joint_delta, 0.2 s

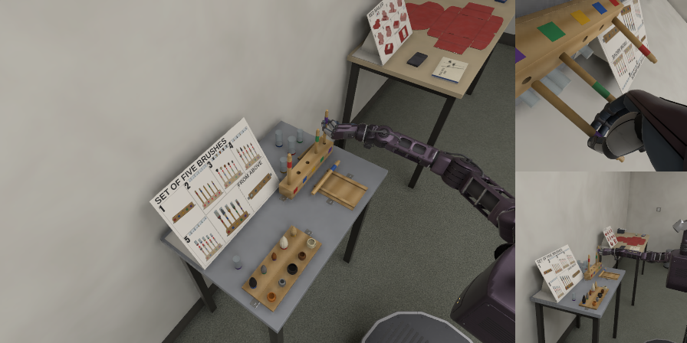R joints 63 39 -53 59 -51 14 24, 758 -248 165, 98 -20 -2, 20 98 1, 7, tips 13 30 104, 20 49 105, 6 49 106, -8 35 47, -18 36 43. Torso joints 525. Base. Camera 212 546 1058, 49 -40 -77, -69 -72 -7

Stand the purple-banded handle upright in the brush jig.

R498498498497492501487493t501514495i499493497m499492497r500500500l500500500
